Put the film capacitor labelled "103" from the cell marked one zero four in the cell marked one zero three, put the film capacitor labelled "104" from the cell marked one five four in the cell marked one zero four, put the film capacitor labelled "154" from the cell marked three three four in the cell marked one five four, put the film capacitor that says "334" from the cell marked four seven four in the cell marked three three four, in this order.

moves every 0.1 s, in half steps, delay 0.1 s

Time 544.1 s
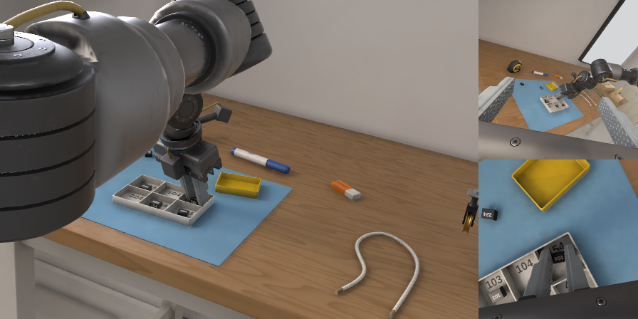C524 R497630501524592530578500438017e499539428 L378560495593507535536469412110e292598431

hold
R500480500
R498462500500498500500
R494452501500490500500
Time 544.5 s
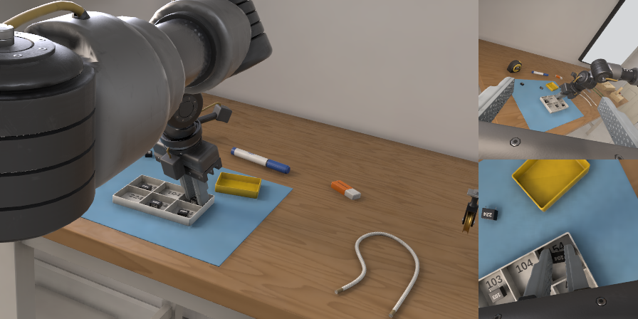C524 R497629501524592530578500438017e499538428 L378560495593507535536469412110e292598431

R483464502500480500500
R463482509500474500500
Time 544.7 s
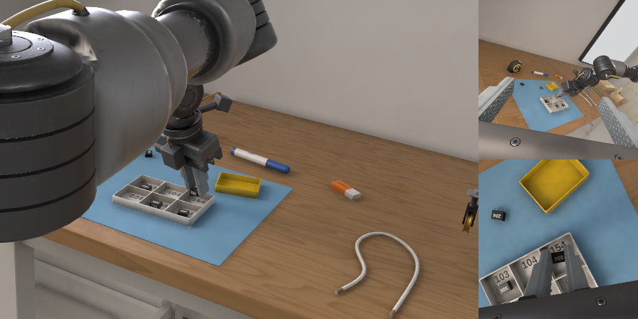C524 R496624501523592531580500440017e500535428 L378560495593507535535469412110e292598431

R443502515500472500500
R442516517500472500500
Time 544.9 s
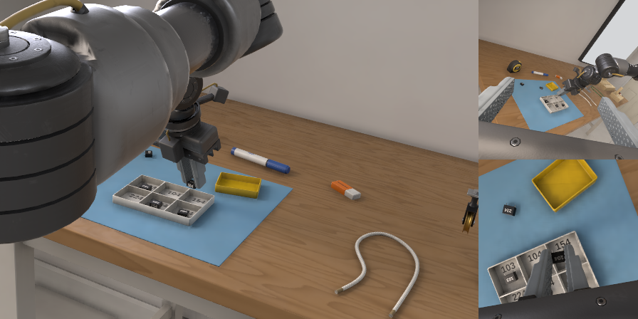C524 R493622502520592533585500447017e501533428 L378560495593507535535469412110e292598431

R458522512500474500500
R478518505500484500500
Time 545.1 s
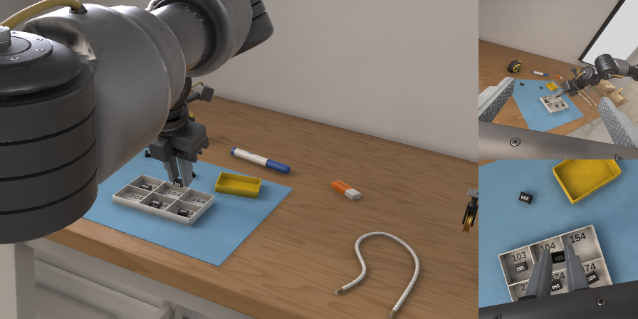C524 R487623504517592534589500455017e498533429 L378560495593507535536469412110e292598431

hold
hold
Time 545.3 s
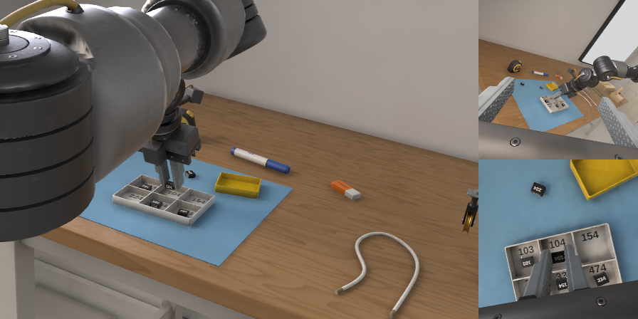C524 R484625504515592535592500461017e497535429 L378560495593507535535469412110e292598431

hold
hold
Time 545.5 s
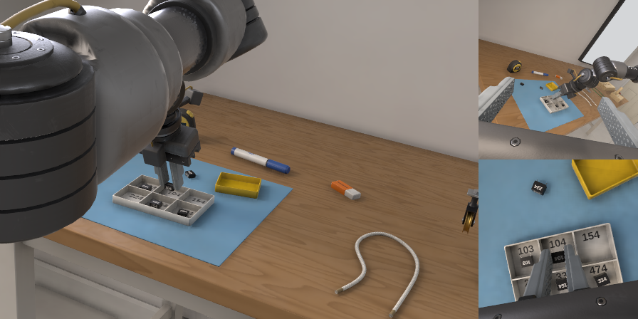C524 R485626504515592535592500462017e497535429 L378560495593507535536469412110e292598431

R500508500
R500518500
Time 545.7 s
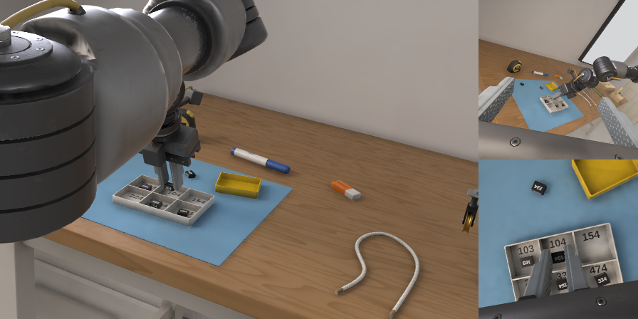C524 R484625504515592535592500462017e497535429 L378560495593507535536469412110e292598431

R500522500
R500518500
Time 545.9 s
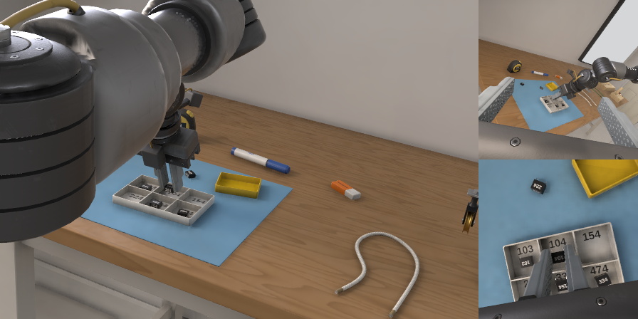C524 R484627504515592535592500461017e497536429 L378560495593507535536469412110e292598431

R500512500
R500508498500498500510
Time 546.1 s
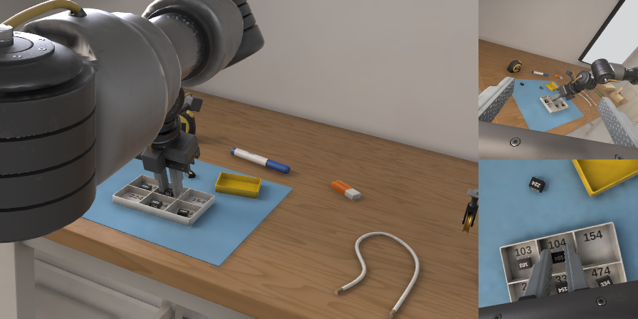C524 R485629504515592535592500461017e496537429 L378560495593507535536469412110e292598431

R500502500500500500504
hold
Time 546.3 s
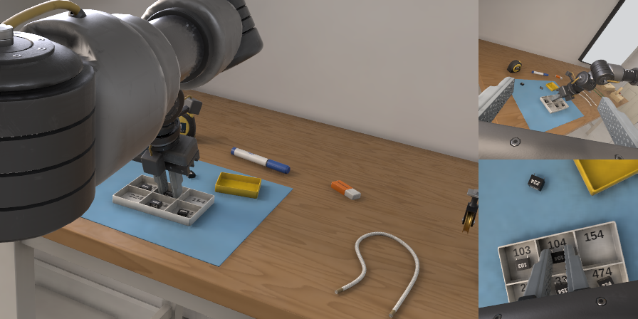C524 R484630504515592535592500462017e496538429 L378560495593507535536469412110e292598431

hold
hold
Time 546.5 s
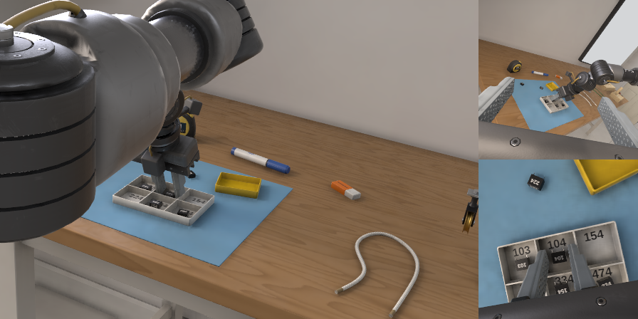C524 R484630504515592535592500462024e496538429 L378560495593507535536469412110e292598431

hold
hold
hold
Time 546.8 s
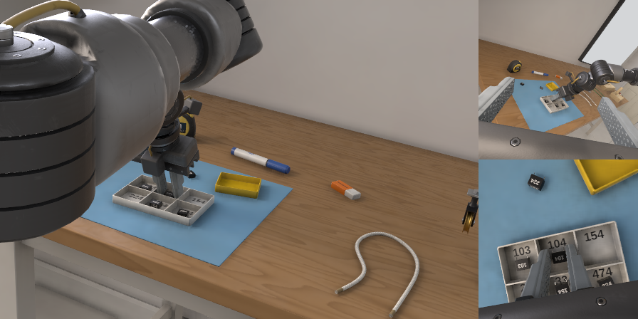C524 R484630504515592535592500461021e496538429 L378560495593507535536469412110e292598431

R500480500
R500462498
R499452496500498500500
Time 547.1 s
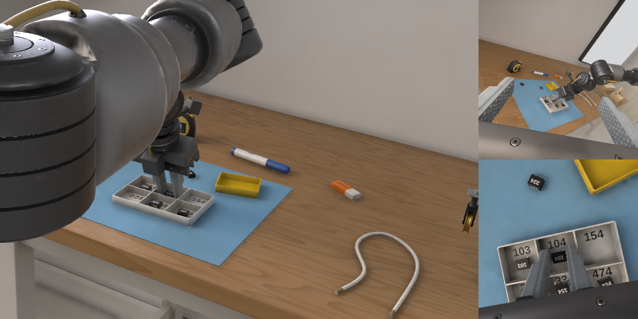C524 R484629504515592535592500461021e496538429 L378560495593507535536469412110e292598431

R495464488e512466495
R486482474500496500500e516474494
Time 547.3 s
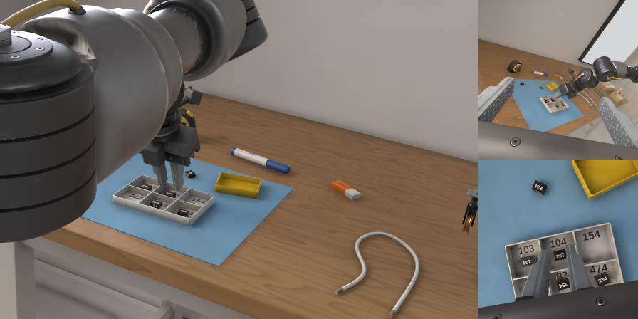C524 R484624504515592536592500462021e498534429 L378560495593507535535469412110e292598431

R479502460e521480491
R477518459500496502500e518496494
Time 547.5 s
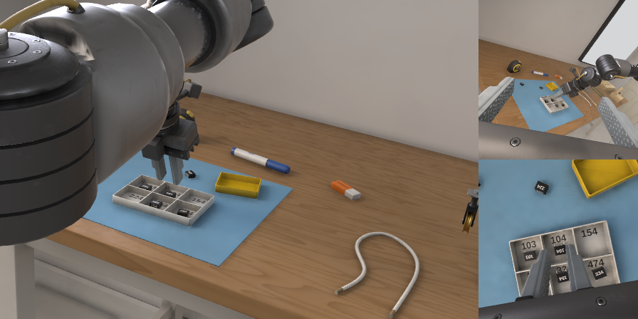C524 R483622502514592536593500463021e499531428 L378560495593507535535469412110e292598432

R484522471e514506495
R492518484500498500500
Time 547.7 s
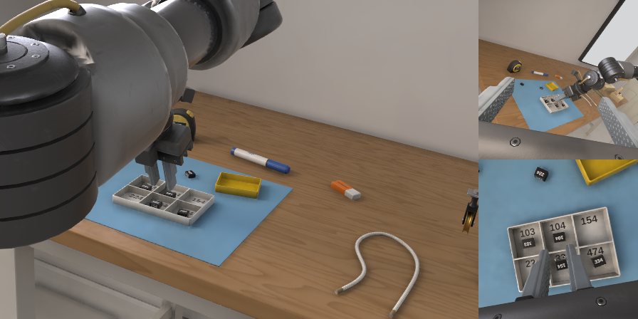C524 R481623498514592536593500464021e501530428 L378560495593507535535469412110e292598432

hold
hold
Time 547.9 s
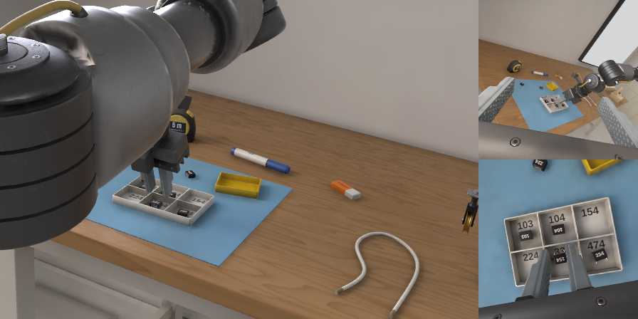C524 R480625496513592536594500465021e502531427 L378560495593507535535469412110e292598432

hold
R500502500500504500488
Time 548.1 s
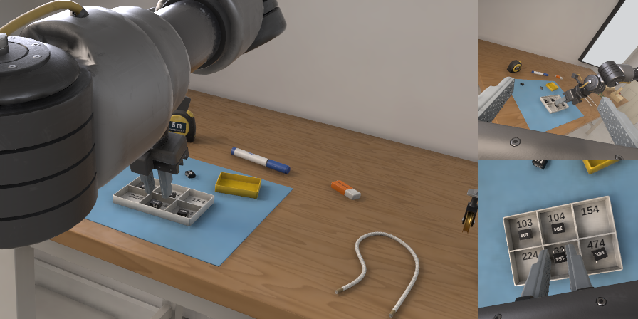C524 R480626496514592536594500465021e502531427 L378560495593507535535469412110e292598432

R501506502500506500500
R501512502
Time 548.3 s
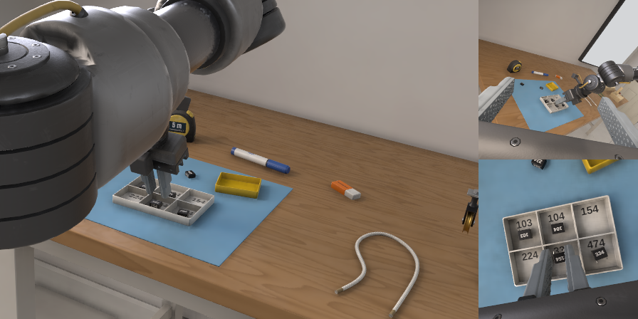C524 R480626496514592536593500463011e502531427 L378560495593507535536469412110e292598432

R502518500
R500516500500502500500
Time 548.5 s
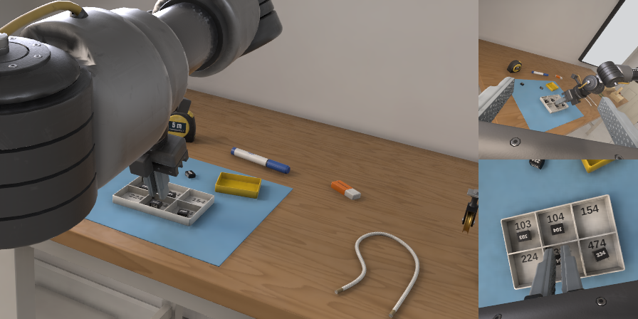C524 R480627496514592536593500462009e501532428 L378560495593507535536469412110e292598432

R500510500
R502504499
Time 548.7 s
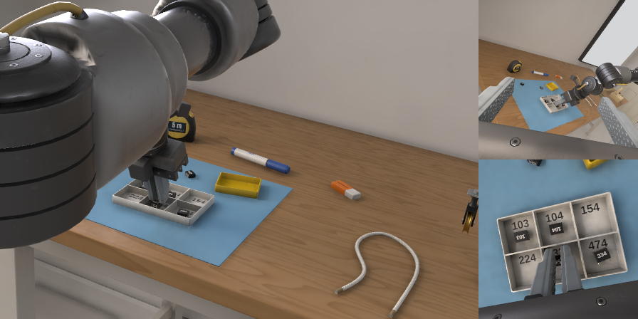C524 R480629496515592536592500462009e501534428 L378560495593507535536469412110e292598432

R505504497
R507504496
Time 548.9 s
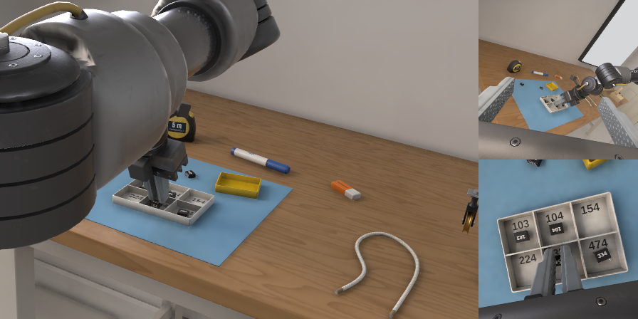C524 R480629496515592536592500462009e500534428 L378560495593507535536469412110e292598432

R509504496
hold
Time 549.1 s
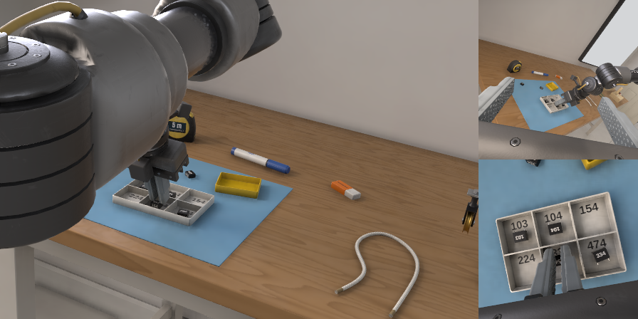C524 R481629496515592536592500462009e501534428 L378560495593507535535469412110e292598432

R504502499
R502492500
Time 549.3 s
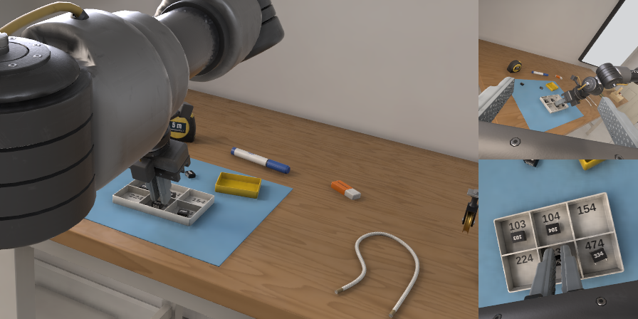C524 R481629496515592536592500462009e502534428 L378560495593507535536469412110e292598432

R502484500498500500514
R499482498
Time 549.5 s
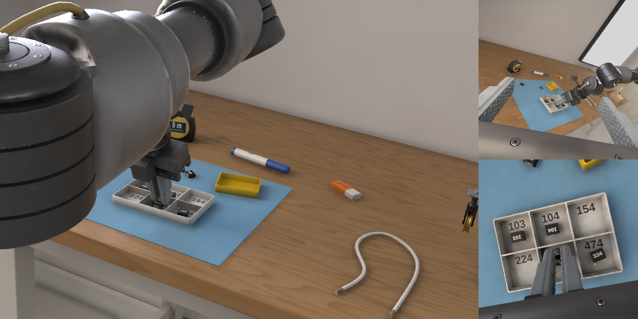C524 R481628496515592536592500462009e502534427 L378560495593507535536469412110e292598432

R494490492
hold
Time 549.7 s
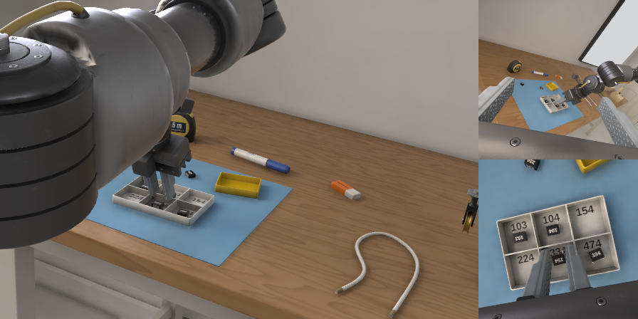C524 R481626495515592535592500462023e502532427 L378560495593507535535469412110e292598432

hold
hold
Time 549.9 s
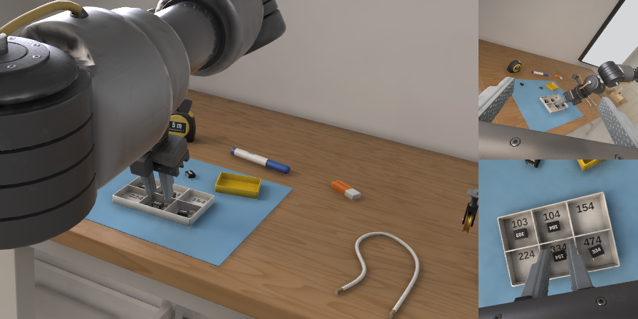C524 R481626495515592535592500462023e502532427 L378560495593507535535469412110e292598432

hold
hold
hold
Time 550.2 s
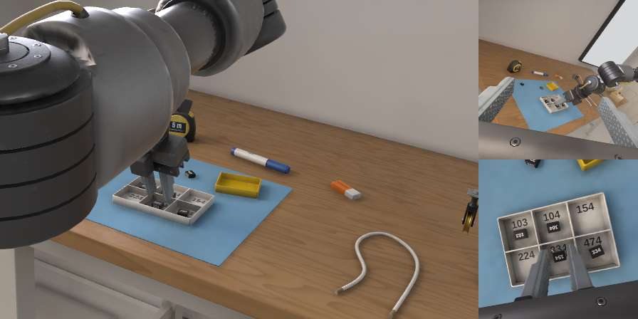C524 R481626495515592535592500462023e502532427 L378560495593507535535469412110e292598432

R500504500
R500508500
R500512498
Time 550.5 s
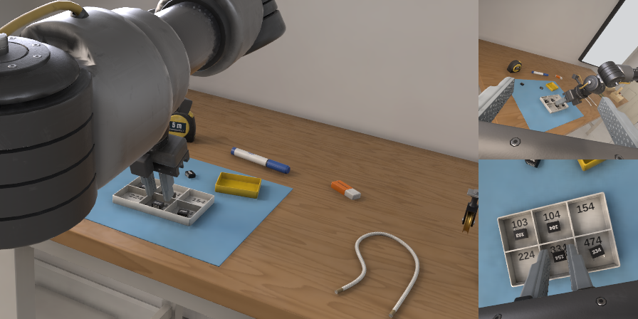C524 R481627495515592535592500462023e502532427 L378560495593507535536469412110e292598432

R499512498
R500512498
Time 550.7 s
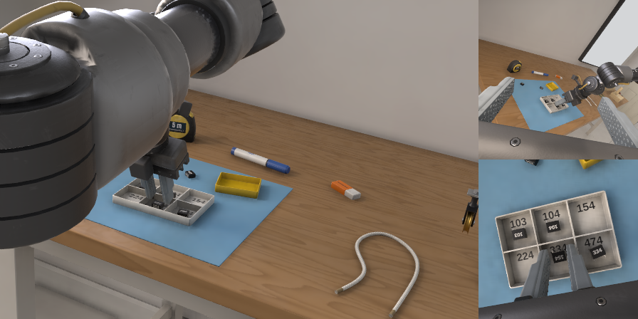C524 R481628495515592535592500462023e502533427 L378560495593507535536469412110e292598432

R500512500
hold
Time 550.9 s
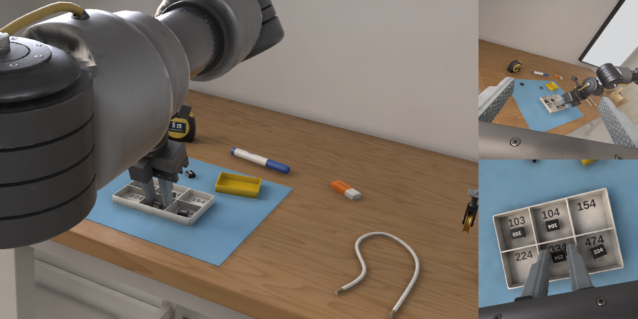C524 R481629495515592535592500462023e502534428 L378560495593507535536469412110e292598432

hold
hold
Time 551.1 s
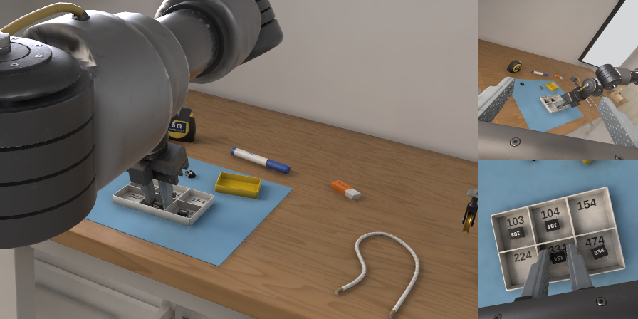C524 R480630495515592535592500462023e501535428 L378560495593507535536469412110e292598432

R500500500502500500491
hold
hold
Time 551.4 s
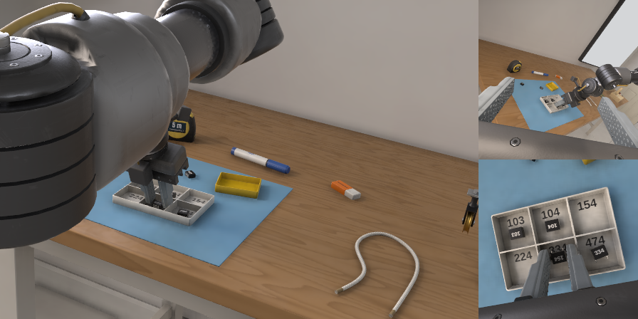C524 R480630495515592536592500462023e502535428 L378560495593507535536469412110e292598432

hold
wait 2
R500480498
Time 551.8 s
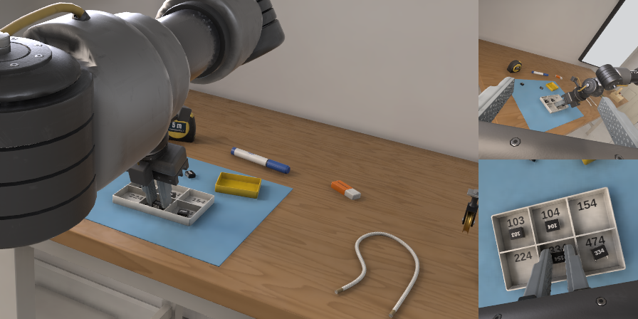C524 R480630495515592536592500462017e502535427 L378560495593507535536469412110e292598432

R502462500
R508452502
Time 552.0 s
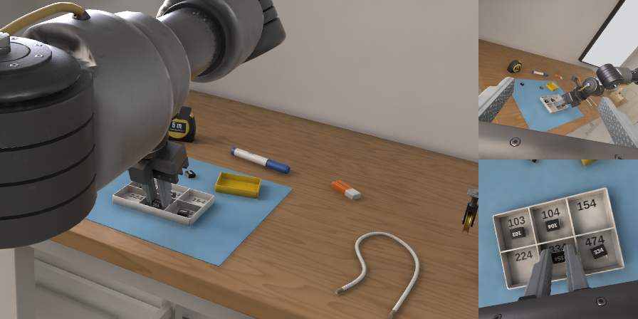C524 R480628495515592536592500462017e502534427 L378560495593507535536469412110e292598432

R519462505
R548480514
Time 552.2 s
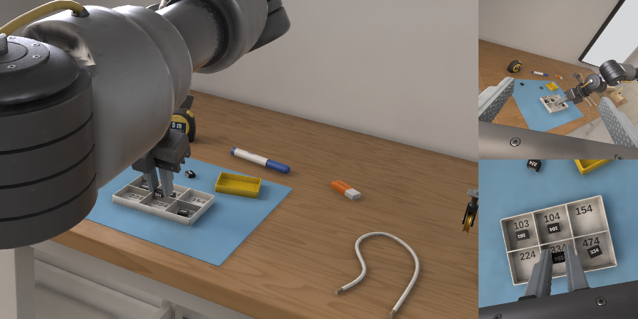C524 R481623495515592536592500462017e503531427 L378560495593507535535469412110e292598432

R574500524
R576518525
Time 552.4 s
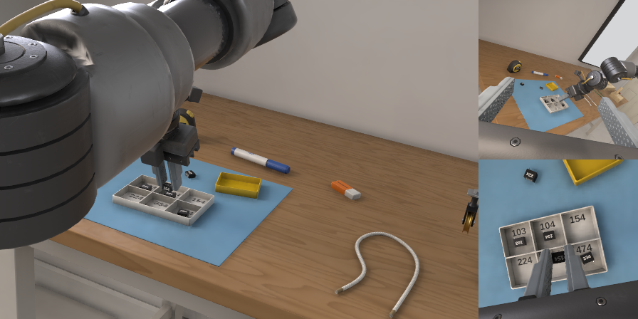C524 R486621496515592536592500462017e505529426 L378560495593507535535469412110e292598432

R557526518
R527518509
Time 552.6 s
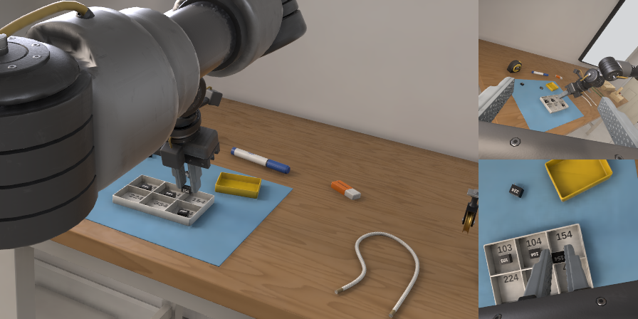C524 R494624499515592535592500462017e507531425 L378560495593507535536469412110e292598432

R510506502500500500500
hold
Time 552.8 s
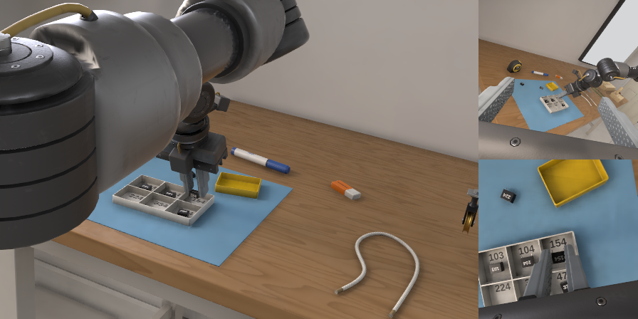C524 R496625500514592536592500462017e508533425 L378560495593507535536469412110e292598432

hold
hold
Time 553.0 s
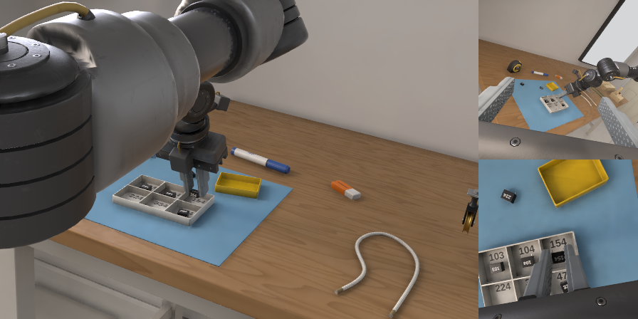C524 R496625500514592535592500462017e508533425 L378560495593507535535469412110e292598432

R500510500
R500520500
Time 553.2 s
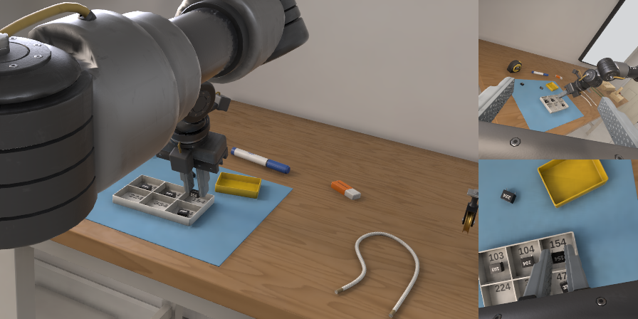C524 R496625500514592535592500462017e508533425 L378560495593507535536469412110e292598432

R498524500
R500518500
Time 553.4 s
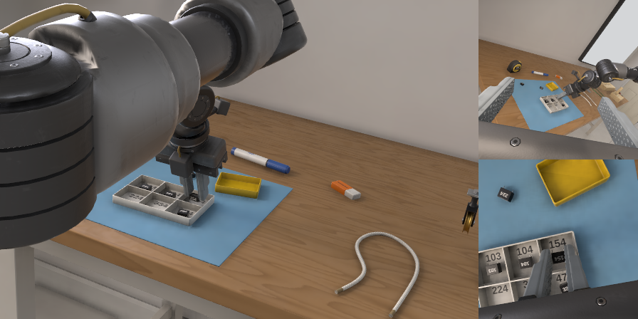C524 R496628500514592535592500462017e508534425 L378560495593507535536469412110e292598432

R500514498
R500508498500500500510
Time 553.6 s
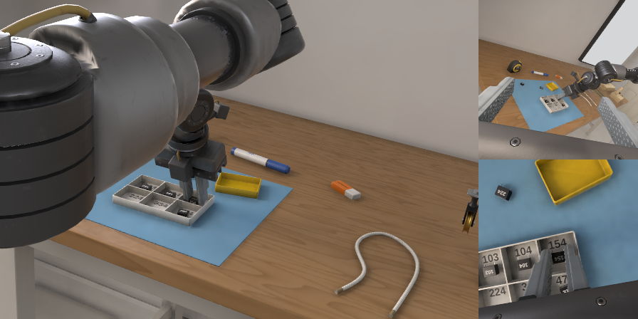C524 R496630500514592535592500462017e507536425 L378560495593507535536469412110e292598432

R500502500500500500504
hold
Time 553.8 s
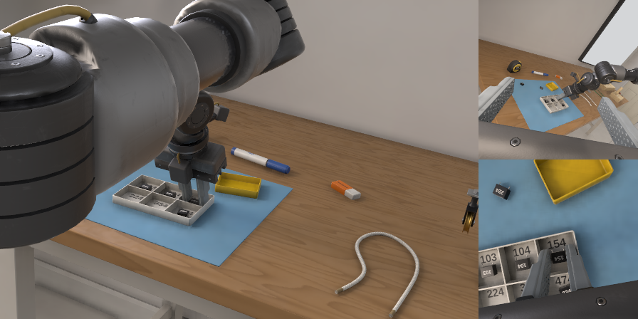C524 R496630500514592535592500462027e507536425 L378560495593507535536469412110e292598432

R500500500
hold
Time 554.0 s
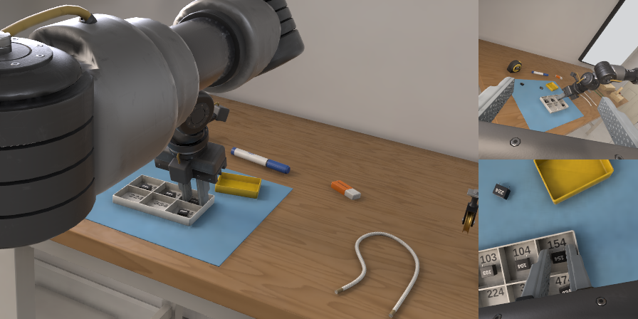C524 R496630500514592535592500462021e507536425 L378560495593507535536469412110e292598432

hold
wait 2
R500480500
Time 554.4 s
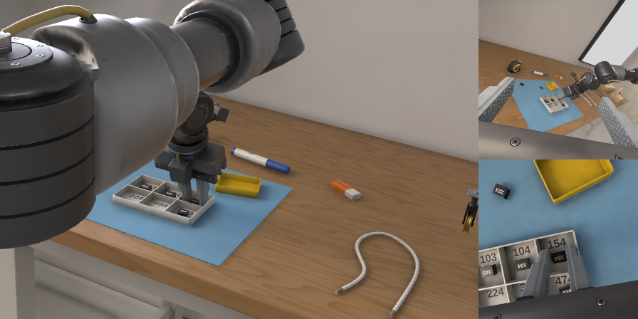C524 R496630500514592535592500462021e507536425 L378560495593507535536469412110e292598432

R500462500500498500500
R497454495500494500500
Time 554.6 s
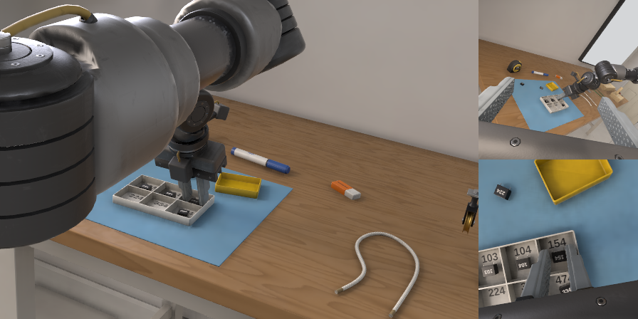C524 R496628500514592535592500462021e507536425 L378560495593507535536469412110e292598432

R493464486500490500500e512462493
R487480468500488500500
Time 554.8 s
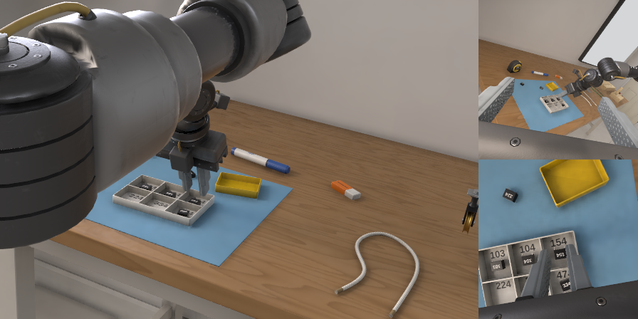C524 R496624499514592536593500464021e509532425 L378560495593507535535469412110e292598432

R481500452500486500500
R481518450500486500500
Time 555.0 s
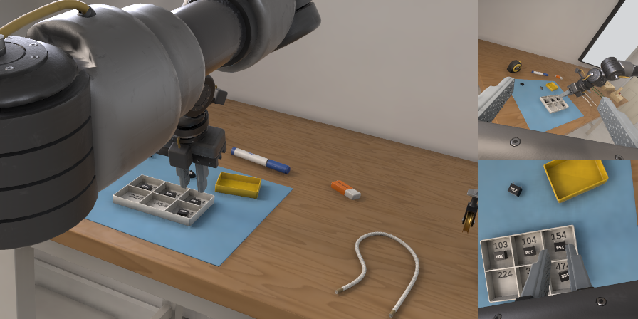C524 R494622496512592536595500468021e510528423 L378560495593507535535469412110e292598432

R486524464500486500500
R493518480
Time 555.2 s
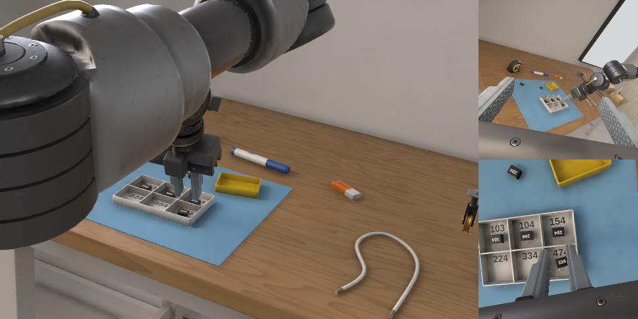C524 R492624491511592537596500472021e514528422 L378560495593507535535469412110e292598432

hold
hold
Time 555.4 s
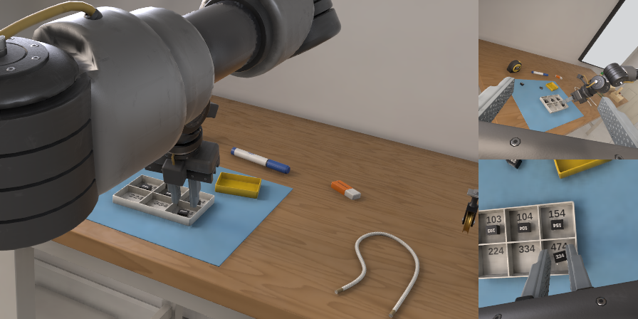C524 R492625489510592537597500475021e515529421 L378560495593507535535469412110e292598432

R500500500
hold
